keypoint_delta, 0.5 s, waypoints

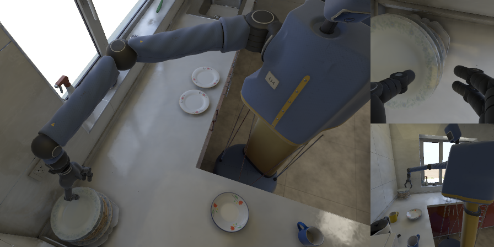R -501 1035 281, -3 99 -14, 21 14 97, 67, tips 0 -42 177, 15 47 177, -15 48 177. Base. Camera 1253, -2 86 51, 100 2 0

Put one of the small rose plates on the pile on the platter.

R502495502502497502498499482t500502500i500492500m500491500 B500500500
